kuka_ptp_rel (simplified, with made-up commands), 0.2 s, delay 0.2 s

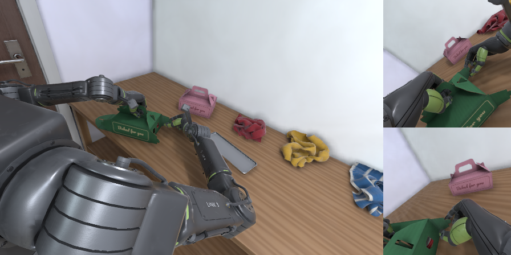R joints 38 36 -48 85 -109 26 -131, 596 -88 36, 10 86 -49, 99 -12 0, 13, tips 15 27 125, 15 66 125, 6 43 75, -10 40 66, -21 39 60. L joints 60 24 -70 108 21 -81 61, 529 17 85, 23 -3 -97, -95 21 -23, 0, tips 16 -43 123, 21 -55 124, 4 -51 125, -12 -49 121, -28 -52 109. Torso joints 369. Base. Camera -41 -320 540, 78 15 -61, 28 -95 12

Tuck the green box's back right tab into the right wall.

R: PTP_REL {A1 -1.13, A2 1.61, A3 -0.26, A4 2.57, A5 3.06, A6 0.33, A7 -2.96}
